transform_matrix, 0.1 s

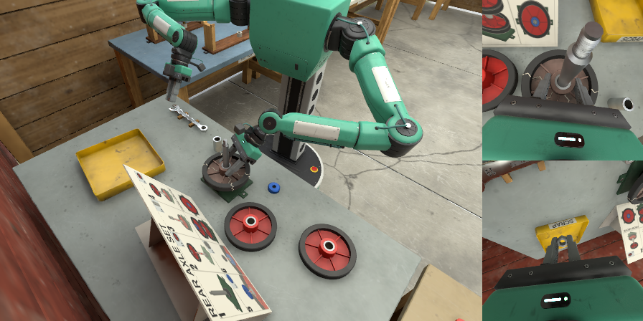R 551 -228 163, 62 10 -78, 12 97 23, 18. L 640 102 82, 59 -38 -71, -54 -84 0, 47. Base. Camera 1113 488 764, -56 -39 -73, -59 81 2
right matrix: -0.777 0.125 0.618 0.551 0.238 0.966 0.104 -0.228 -0.583 0.228 -0.780 0.163; gripper: 0.018
left matrix: 0.604 -0.535 0.590 0.640 -0.381 -0.845 -0.376 0.102 0.700 0.003 -0.714 0.082; gripper: 0.047
base: 0.000 0.000 0.000

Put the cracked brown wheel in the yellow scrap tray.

right matrix: -0.776 0.125 0.618 0.550 0.238 0.965 0.105 -0.228 -0.584 0.229 -0.779 0.164; gripper: 0.000
left matrix: 0.602 -0.536 0.592 0.640 -0.382 -0.844 -0.377 0.102 0.701 0.001 -0.713 0.126; gripper: 0.037
